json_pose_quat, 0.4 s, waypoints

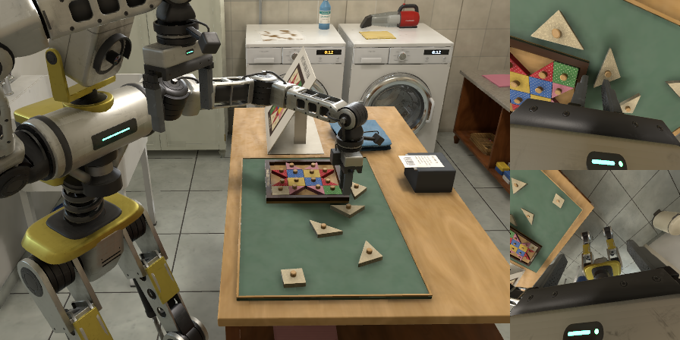R 340 -33 438, 0 0 -100, 0 -100 0, 110. L 432 478 71, -1 0 -100, 63 -77 0, 25. Base. Camera 876 -600 743, -50 72 -48, 83 56 -1
{"right": {"position": [0.340, -0.033, 0.438], "rotation": [0.001, -1.000, 0.001, 0.000], "gripper": 0.110}, "left": {"position": [0.432, 0.478, 0.071], "rotation": [0.001, -0.942, -0.336, 0.003], "gripper": 0.025}, "base": [0.000, 0.000, 0.000]}

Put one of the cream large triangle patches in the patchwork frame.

{"left": {"position": [0.453, 0.464, 0.056], "rotation": [0.001, -0.940, -0.342, 0.001]}}
